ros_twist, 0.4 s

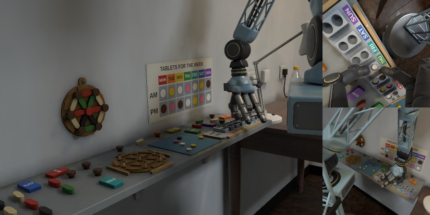R 352 -356 29, -7 10 -99, -56 82 12, 28, tips 0 -29 157, 30 121 160, 0 22 160, -30 123 159. Camera 169 947 340, 37 -91 -19, -93 -37 -4

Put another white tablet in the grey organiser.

twist: {linear: {x: 0.016, y: 0.053, z: 0.052}, angular: {x: 0.00, y: 0.00, z: 0.09}}
gripper: {position: 0.025}
thumb: {thumb_x: 0.000, thumb_y: 0.009, thumb_z: 0.000}
index: {index_x: 0.000, index_y: -0.001, index_z: 0.001}
middle: {middle_x: 0.000, middle_y: 0.000, middle_z: 0.000}
ring: {ring_x: 0.000, ring_y: -0.003, ring_z: 0.003}
